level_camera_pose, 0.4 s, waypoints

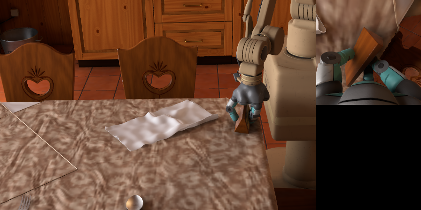R 242 807 1408, 0 100 0, 98 0 -22, 20, tips 0 -44 119, 7 4 118, -8 5 118. Camera 1603, -2 47 88, 100 5 0
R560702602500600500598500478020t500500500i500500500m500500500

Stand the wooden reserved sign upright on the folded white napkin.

R551692601500600500596500473005t500525488i479487474m522487474
